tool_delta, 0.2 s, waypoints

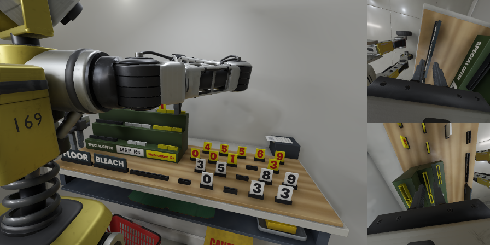R -24 172 767, 0 100 0, -27 0 -96, 22. L -431 305 677, 0 100 0, 28 0 96, 22. Base. Camera 399, 1 28 96, 100 -2 0

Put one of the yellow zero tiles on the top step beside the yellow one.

R538514539500500500500 L500500500 B500500500
